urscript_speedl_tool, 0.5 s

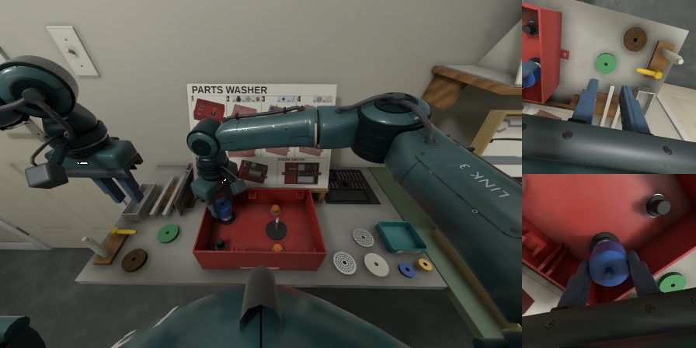R -106 386 298, -1 100 -1, -51 -1 -86, 47. L -273 275 237, 0 100 1, -100 0 2, 29. Base. Head 0 42. Camera 477, 0 67 74, 100 0 0

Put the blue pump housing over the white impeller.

speedl(in_tool([0.003, -0.012, 0.043, 0.00, 0.00, 0.00]), a=5) # right
rq_move(169) # right
speedl(in_tool([0.000, 0.000, 0.000, 0.00, 0.00, 0.00]), a=5) # left
rq_move(189) # left
set_base([0.000, 0.000, 0.000])
set_head([0.00, 0.00])
